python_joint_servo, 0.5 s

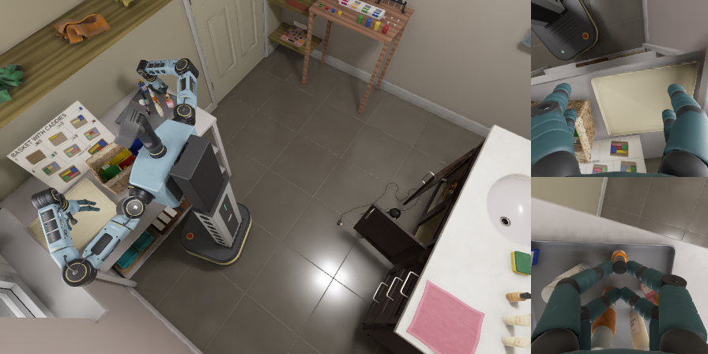R joints 104 72 -122 76 -92 74 6, 474 -546 864, 0 -18 -98, -100 2 0, 10, tips 19 -13 130, 19 14 130, -19 6 128, -19 -5 128. L joints 133 87 -114 131 -77 100 105, 346 314 1022, 4 -3 -100, 50 87 0, 112, tips 19 66 131, 19 -66 131, -19 -66 131, -19 66 131. Torso joints 663. Base. Camera -588 424 2210, 17 -41 -90, -94 -33 -3
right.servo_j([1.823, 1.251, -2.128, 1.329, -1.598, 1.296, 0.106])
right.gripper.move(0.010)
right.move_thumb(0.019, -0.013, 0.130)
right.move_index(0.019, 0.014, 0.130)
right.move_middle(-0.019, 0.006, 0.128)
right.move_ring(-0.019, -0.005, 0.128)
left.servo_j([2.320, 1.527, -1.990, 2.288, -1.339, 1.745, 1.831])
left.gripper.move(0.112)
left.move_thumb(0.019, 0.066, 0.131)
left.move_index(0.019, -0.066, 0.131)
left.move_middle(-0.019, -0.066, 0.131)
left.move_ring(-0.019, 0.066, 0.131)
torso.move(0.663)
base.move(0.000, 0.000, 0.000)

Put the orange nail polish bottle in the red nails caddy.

right.servo_j([1.939, 1.286, -2.065, 1.368, -1.621, 1.467, 0.095])
right.gripper.move(0.000)
right.move_thumb(0.019, -0.001, 0.126)
right.move_index(0.019, -0.004, 0.122)
right.move_middle(-0.019, -0.003, 0.123)
right.move_ring(-0.019, 0.005, 0.123)
left.servo_j([2.320, 1.528, -1.990, 2.289, -1.339, 1.746, 1.831])
